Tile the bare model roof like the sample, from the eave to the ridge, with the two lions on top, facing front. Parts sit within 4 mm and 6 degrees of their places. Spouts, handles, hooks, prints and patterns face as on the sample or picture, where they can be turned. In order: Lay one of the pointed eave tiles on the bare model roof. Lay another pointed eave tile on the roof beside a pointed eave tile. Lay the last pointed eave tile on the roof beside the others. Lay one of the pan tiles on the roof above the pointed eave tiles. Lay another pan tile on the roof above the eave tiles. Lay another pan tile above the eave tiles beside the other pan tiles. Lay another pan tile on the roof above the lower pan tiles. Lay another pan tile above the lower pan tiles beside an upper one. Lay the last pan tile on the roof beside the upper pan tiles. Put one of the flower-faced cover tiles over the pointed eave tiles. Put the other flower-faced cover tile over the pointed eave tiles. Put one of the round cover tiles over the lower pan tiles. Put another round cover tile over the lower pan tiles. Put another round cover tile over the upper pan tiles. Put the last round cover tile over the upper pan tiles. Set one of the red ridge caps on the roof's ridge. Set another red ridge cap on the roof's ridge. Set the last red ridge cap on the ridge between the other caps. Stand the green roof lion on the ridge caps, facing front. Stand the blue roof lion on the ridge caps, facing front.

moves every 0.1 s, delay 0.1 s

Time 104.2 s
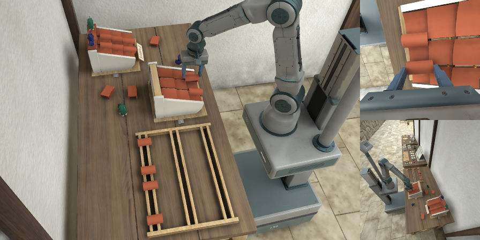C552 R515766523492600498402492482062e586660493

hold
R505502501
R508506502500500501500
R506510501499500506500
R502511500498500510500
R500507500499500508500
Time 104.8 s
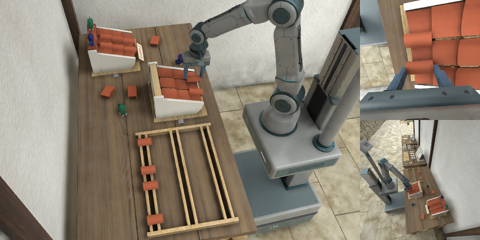C552 R517768523489599498402488482062e588660493

R498503500500500504500
R497503499499500504500
R499505500499500506500
R500504500499501505500
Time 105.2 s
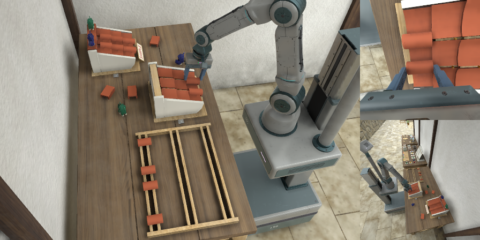C552 R516771523479598496404478482062e590659493

hold
R500500500
hold
hold
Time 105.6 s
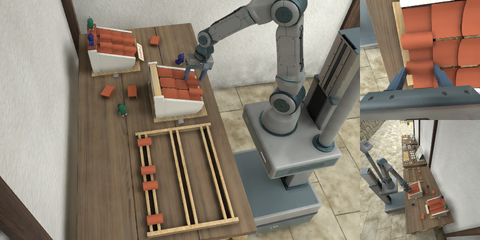C552 R516772523475597496405475483062e590659493

hold
R500500500500499500510
R500500500500499500506
R500500500500500500500
hold
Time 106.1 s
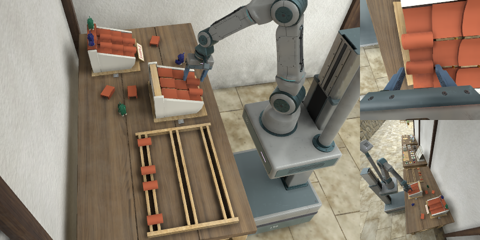C552 R516772523475597496405475483068e590659493

hold
hold
R501490499
R502480497
R498471489500500499500
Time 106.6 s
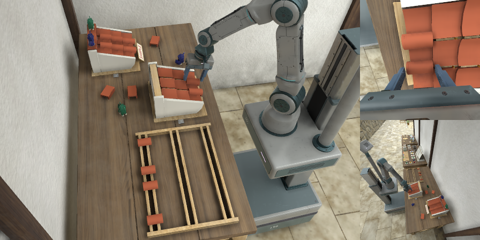C552 R517769523475597496405475483068e593658491

R492468479500500498500
R483470468501500497500
R476475460501500496500
R471481456501500496500
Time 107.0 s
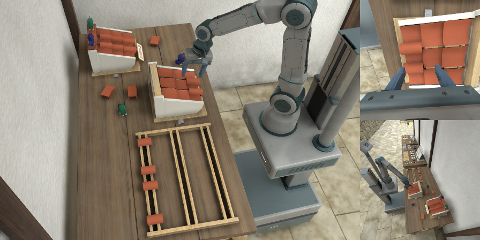C552 R512756513478598496404478483068e596657487

R469487454500500496500
R468492453500500496500
R467496453501500496500
R467499454501500497500e469508502
